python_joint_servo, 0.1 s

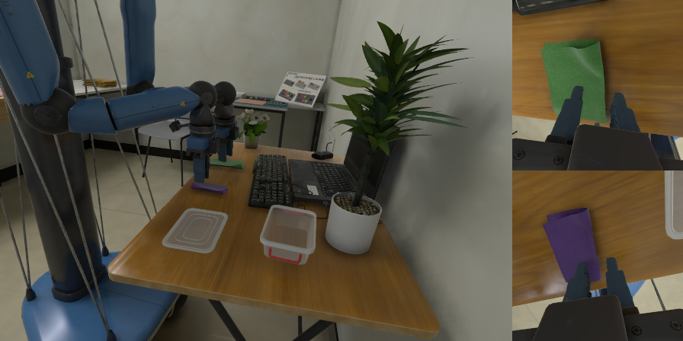R joints -41 3 101 0 -103 39, 363 26 802, 0 0 -100, 3 -100 0, 23. L joints -6 -11 113 -13 -105 -5, 361 235 800, -2 22 -97, -15 -96 -22, 36. Torso joints 684. Base. Camera 652 -623 1116, -18 91 -38, 97 23 9
right.servo_j([-0.707, 0.047, 1.758, 0.002, -1.804, 0.674])
right.gripper.move(0.023)
left.servo_j([-0.108, -0.190, 1.980, -0.230, -1.825, -0.096])
left.gripper.move(0.036)
torso.move(0.684)
base.move(0.000, 0.000, 0.000)

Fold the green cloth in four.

right.servo_j([-0.707, 0.047, 1.759, 0.002, -1.804, 0.674])
left.servo_j([-0.068, -0.197, 1.993, -0.203, -1.814, -0.280])
